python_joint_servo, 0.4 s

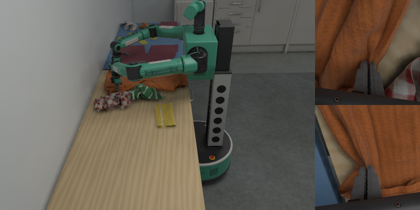R joints 80 40 -88 80 80 -86 40, 681 -285 828, 0 -6 -100, 0 100 -6, 2. L joints 88 13 -107 76 -88 68 -91, 652 0 795, 3 -7 -100, -43 90 -7, 2. Torso joints 576. Base. Camera 271 1819 1896, 4 -82 -57, -100 -2 -3
right.servo_j([1.396, 0.706, -1.544, 1.402, 1.404, -1.496, 0.705])
right.gripper.move(0.002)
left.servo_j([1.531, 0.228, -1.862, 1.331, -1.540, 1.192, -1.597])
left.gripper.move(0.002)
torso.move(0.576)
base.move(0.000, 0.000, 0.000)

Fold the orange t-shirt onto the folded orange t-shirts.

right.servo_j([1.431, 0.620, -1.575, 1.421, 1.347, -1.585, 0.795])
right.gripper.move(0.000)
left.servo_j([1.527, 0.227, -1.865, 1.328, -1.542, 1.189, -1.598])
left.gripper.move(0.000)
